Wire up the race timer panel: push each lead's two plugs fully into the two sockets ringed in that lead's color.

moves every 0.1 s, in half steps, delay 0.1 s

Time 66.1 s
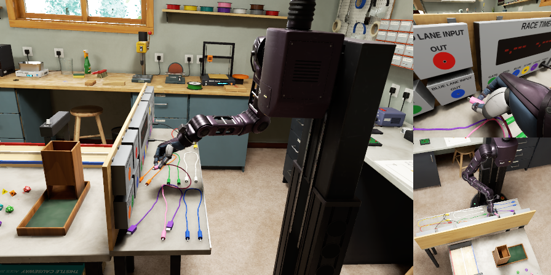C522 R466623489468576444421512561002t516530604i513550605m506538553r491535547l482535543e556591536

R490494617496520496500
R490494617496520496500
R490494617497520495500
R490492617498520496500e505454552
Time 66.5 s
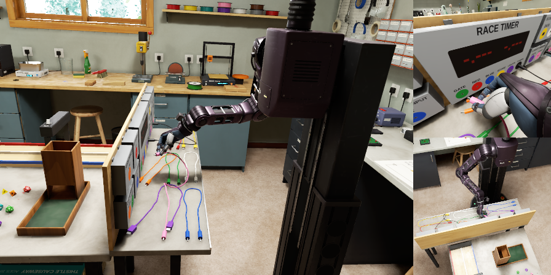C522 R464621513463576446431517570002t516530604i513550605m506538553r491535547l482535543e559583549

R490492617498520496500e502450549
R491494618497520495500
R490494617497520495500
R490492617497520495500
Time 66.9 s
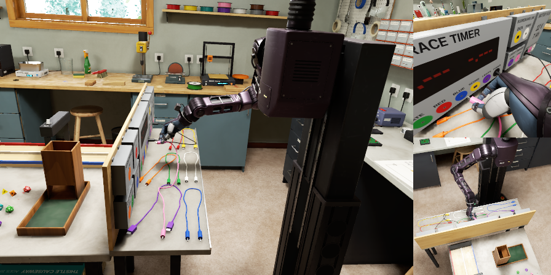C522 R462620537459576449441521578002t516530604i513550605m506538553r491535547l482535543e559573558

R490492617497520495500
R490492617497520495500e484454534
R490492617497520497500e479456530
R490492617498520496500e475458526
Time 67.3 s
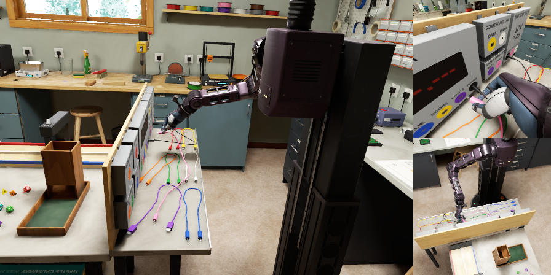C522 R460619561455576453453525585002t516530604i513550605m506538553r491535547l482535543e557564565

R490492617497520495500
R490492614497520495500t501511496r500501500
R489502608497522495500
R489520594497524495500t501513495i502488495
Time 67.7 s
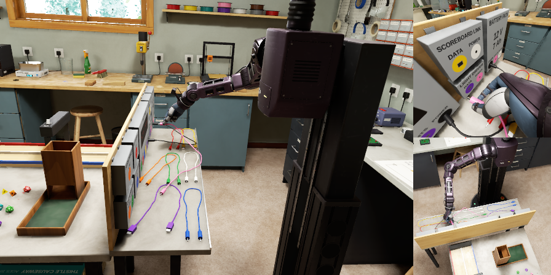C522 R458617585451576457466529589002t517530604i513550605m506538553r491535547l482535543e551557570

R490540571497522495500t500515494i502486494
R490558545497522495500t500517493i503483493
R486562522497518495500t500518492i503481492
R481556510498516496500t500520491i504479491
